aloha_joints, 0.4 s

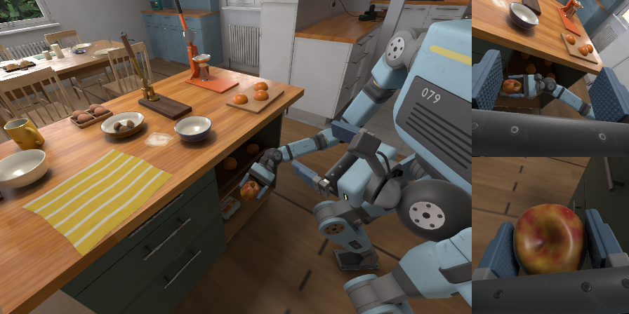R joints 5 19 -22 99 -114 33 -71, 586 -142 253, 65 71 -29, 76 -54 37, 67. L joints 54 54 -54 133 53 -24 -132, 494 110 640, 49 -87 -7, -79 -47 39, 94. Torso joints 260. Camera 661 405 894, -4 -76 -65, -99 10 -5
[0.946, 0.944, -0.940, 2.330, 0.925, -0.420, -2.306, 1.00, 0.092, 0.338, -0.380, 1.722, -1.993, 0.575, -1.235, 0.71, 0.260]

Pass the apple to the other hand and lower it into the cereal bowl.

[0.995, 0.972, -0.988, 2.302, 1.049, -0.431, -2.324, 1.00, 0.252, 0.328, -0.491, 1.732, -1.770, 0.731, -1.380, 0.61, 0.260]
